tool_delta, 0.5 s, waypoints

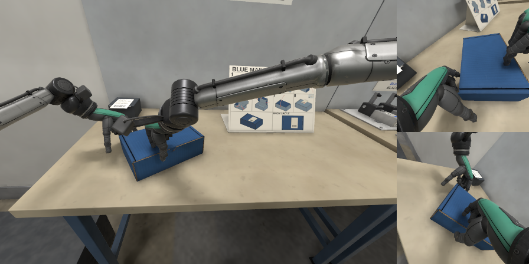R -102 287 345, -4 100 8, -60 -9 80, 29, tips 15 17 124, 15 79 126, 6 44 74, -10 41 66, -22 39 59. L -236 326 430, 31 91 -28, -55 -7 -83, 72, tips 15 12 123, 15 -106 124, 6 -44 74, -10 -40 66, -22 -39 60. Base. Camera 377, 3 54 84, 100 -5 0

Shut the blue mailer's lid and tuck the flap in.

R500499509502500500497t500500500i501493500m500500500r500500499l500500500 L500500500500500500499t500500500i500500500m500500500r500500500l500500500 B500500500
